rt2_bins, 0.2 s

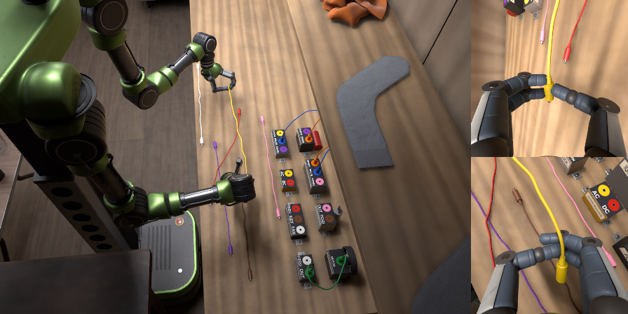R 472 -38 74, 38 47 -80, 89 -43 17, 0, tips 0 8 117, 12 -4 127, -12 -4 127. L 465 423 95, 67 -30 -68, -72 -5 -69, 4, tips 0 10 125, 12 -11 129, -12 -11 130. Base. Camera 373 -755 1284, 5 57 -82, 100 -10 0

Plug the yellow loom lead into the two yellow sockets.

0 141 124 143 163 105 111 255 128 133 124 128 124 124 128 124 124 142 113 141 95 113 146 255 128 128 128 128 128 128 128 128 128 128 128 128
